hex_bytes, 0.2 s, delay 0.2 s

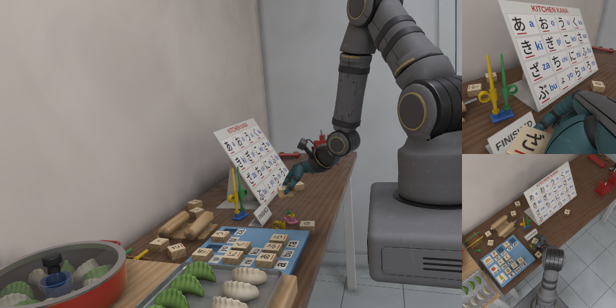R 122 290 1003, -67 74 -2, -2 1 100, 21, tips 13 15 104, 12 60 106, 5 37 53. Base. Camera 404, -2 18 98, 99 10 0

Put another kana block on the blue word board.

8EB7FC8E393E7EB699EB3800800800800800800800800800800800800
